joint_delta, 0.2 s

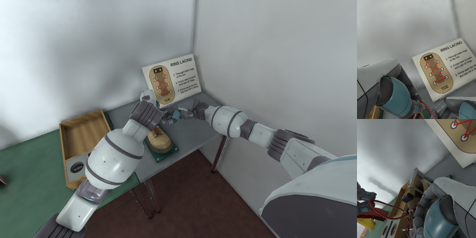R joints 45 44 -49 73 141 -53 -4, 684 -166 930, -35 93 -12, 93 33 -18, 0, tips 24 48 134, 28 66 136, 9 55 81. L joints 45 10 -50 112 -7 -78 60, 679 -149 1050, 39 -26 -88, -92 -3 -39, 0, tips 21 -48 154, 25 -65 155, 9 -55 84. Torso joints 554. Base. Head -23 45. Camera 122 -33 1536, 64 -28 -71, -40 -92 0

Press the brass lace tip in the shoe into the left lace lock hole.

R527496504495472461455500t501509496i501491495m500500499 L507533469531506495448500t501493497i501508498m500500499 B500500500 E501500
